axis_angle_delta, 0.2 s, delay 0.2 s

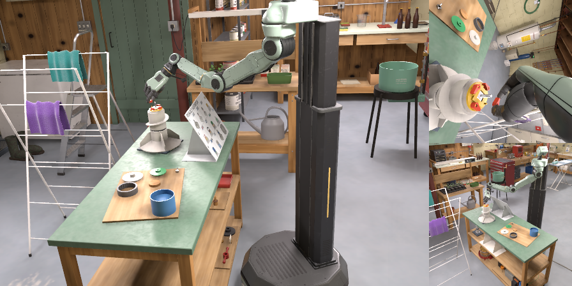R 589 -603 286, 37 -44 -82, 76 65 0, 10, tips 21 35 149, 21 76 150, 9 53 78, -13 51 69. Base. Camera 888 1737 982, -25 -89 -39, -95 30 -7

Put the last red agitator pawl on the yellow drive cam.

position: 0.0 0.0 -1.3; rotation: -0.88 0.17 -0.45 0.1; gripper: 0.0; thumb: 0.1 0.6 -0.1; index: 0.1 -0.6 -0.1; middle: 0.0 0.0 0.1; ring: 0.0 0.0 0.0
base: 0.0 0.0 0.0
